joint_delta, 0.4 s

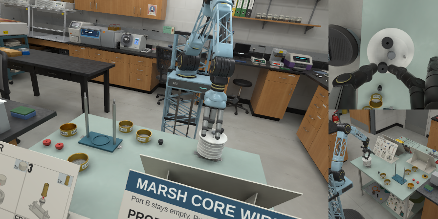R joints -27 29 -10 107 7 44 8, 656 208 173, 1 0 -100, 100 9 1, 23, tips 0 -25 176, 30 113 166, 0 21 177, -30 119 162. Torso joints 517. Base. Camera 1526 151 619, -89 -17 -43, -24 96 11

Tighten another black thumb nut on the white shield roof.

R483504475498525504542483t500511496i500496503m500485494r500489507 B500500500
